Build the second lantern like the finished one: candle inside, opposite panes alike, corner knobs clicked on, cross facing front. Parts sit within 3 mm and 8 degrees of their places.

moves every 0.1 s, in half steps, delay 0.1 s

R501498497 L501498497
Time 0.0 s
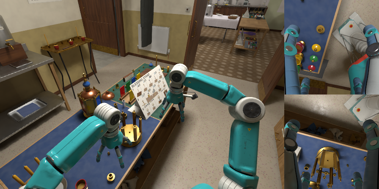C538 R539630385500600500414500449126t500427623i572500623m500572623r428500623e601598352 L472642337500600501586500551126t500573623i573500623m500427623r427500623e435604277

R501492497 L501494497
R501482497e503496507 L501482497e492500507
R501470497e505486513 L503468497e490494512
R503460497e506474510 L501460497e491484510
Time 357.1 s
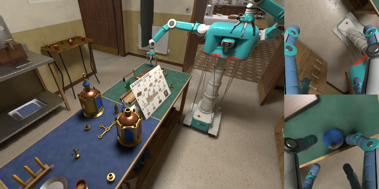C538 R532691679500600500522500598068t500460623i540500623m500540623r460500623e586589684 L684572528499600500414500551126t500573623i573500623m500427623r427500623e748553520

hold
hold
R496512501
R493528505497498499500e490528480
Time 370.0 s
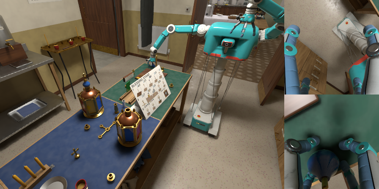C538 R532708676492599513521490597058t500461624i528500624m500532624r452500623e583600678 L684572528499600500414500551126t500573623i573500623m500427623r427500623e748553520

Ri507500500m500506499
Ri507500500m500506499
Ri507500500m500507499
Ri507500500m500507500
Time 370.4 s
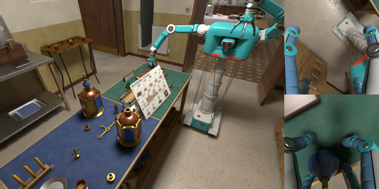C538 R532708676492599513521490597072t500454624i535500624m500539624r452500623e583600678 L684572528499600500414500551126t500573623i573500623m500427623r427500623e748553520

Ri507500500m500506500
Ri507500500
Ri506500499
hold
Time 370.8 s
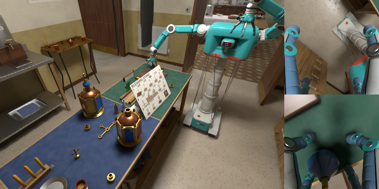C538 R532708676492599513521490597079t500454624i543500624m500546624r452500623e583600678 L684572528499600500414500551126t500573623i573500623m500427623r427500623e748553520

hold
R504496500497500497500i501500500
R510496498492500497500
R511496500492500495500
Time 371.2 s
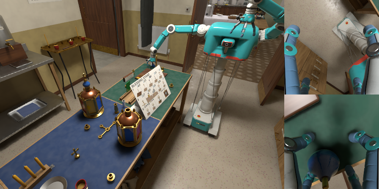C538 R533708676493599511521491597079t500454624i546500623m500546624r452500623e583600679 L684572528499600500414500551126t500573623i573500623m500427623r427500623e748553520

R512496498492500495500
R512494498492502495500
R512492498492502495500
R510492498492500495500
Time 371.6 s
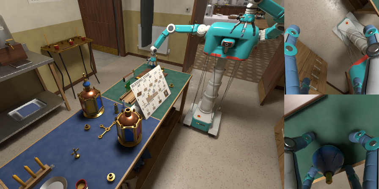C538 R535708675497600505522496597079t500454624i546500623m500546624r452500623e584599681 L684572528499600500414500551126t500573623i573500623m500427623r427500623e748553520

R510494498492500495500
hold
hold
hold
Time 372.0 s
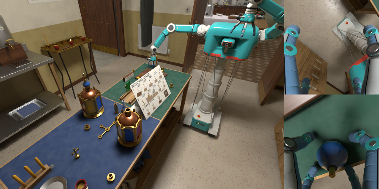C538 R537707675500600500522500598079t500454624i546500623m500546624r452500623e584599682 L684572528499600500414500551126t500573623i573500623m500427623r427500623e748553520

Rt500505500i495500500m500495500r505500500
hold
Rt500505500i495500500r505500500
Rt500505500i495500500m500495500r505500500
Rt500505500i495500500m500495500r505500500
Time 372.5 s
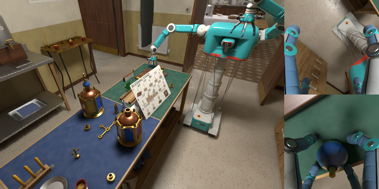C538 R537707675500600500522500598069t500459624i541500623m500541624r458500623e584599682 L684572528499600500414500551126t500573623i573500623m500427623r427500623e748553520

Rt500506500i495500500m500495500r505500500
Rt500506500i495500500m500495500r505500500
Rt500506500i495500500m500494500r505500500
Rt500506500i495500500m500494500r505500500
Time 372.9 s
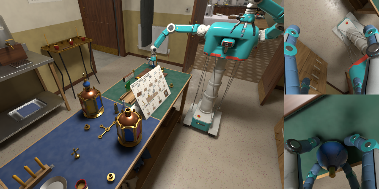C538 R537707675500600500522500598057t500466624i536500623m500536624r462500623e584599682 L684572528499600500414500551126t500573623i573500623m500427623r427500623e748553520

Rt500506500i495500500m500494500r505500500
Rt500506500i495500500m500494500r505500500
Rt500501499i495500500m500499499r505500500
Ri499500500r505500500
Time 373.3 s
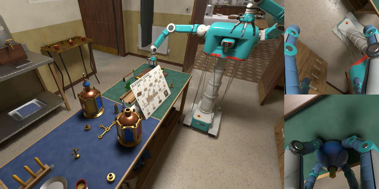C538 R537707675500600500522500598050t500470624i532500624m500533624r468500623e584599682 L684572528499600500414500551126t500573623i573500623m500427623r427500623e748553520

Rt500504499i497500499m500496499r501500500
Rt500510498i490500497m500488497r508500498
Rt500515496i482500494m500480494r515500495
Rt500517493i478500491m500476491r520500492
Ri479500492
